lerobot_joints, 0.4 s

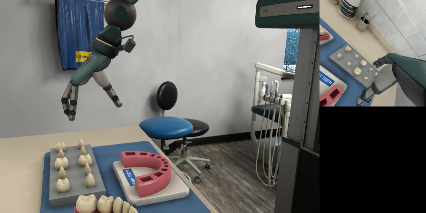R joints 10 56 103 -4 -10, 587 -85 1067, -21 -7 -98, 98 -3 -21, 96, tips 15 -12 123, 21 106 124, 4 106 125. Torso joints 971. Base. Camera 660 630 1248, -31 -92 -24, -95 32 1
{"j1.pos": 10.1, "j2.pos": 56.2, "j3.pos": 102.6, "j4.pos": -4.3, "j5.pos": -9.9, "grip.pos": 100, "thumb_x.pos": 15.0, "thumb_y.pos": -12.0, "thumb_z.pos": 123.1, "index_x.pos": 21.2, "index_y.pos": 105.6, "index_z.pos": 124.2, "middle_x.pos": 4.0, "middle_y.pos": 106.3, "middle_z.pos": 125.3, "t1.pos": 971.0, "forward.pos": 0.0, "left.pos": 0.0, "turn_left.pos": 0.0}

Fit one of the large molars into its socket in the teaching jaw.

{"j1.pos": 8.0, "j2.pos": 60.3, "j3.pos": 89.6, "j4.pos": 5.7, "j5.pos": -10.7, "grip.pos": 100, "thumb_x.pos": 15.0, "thumb_y.pos": -12.0, "thumb_z.pos": 123.1, "index_x.pos": 21.2, "index_y.pos": 105.6, "index_z.pos": 124.3, "middle_x.pos": 4.0, "middle_y.pos": 106.3, "middle_z.pos": 125.3, "t1.pos": 971.0, "forward.pos": 0.1, "left.pos": 0.0, "turn_left.pos": 0.0}
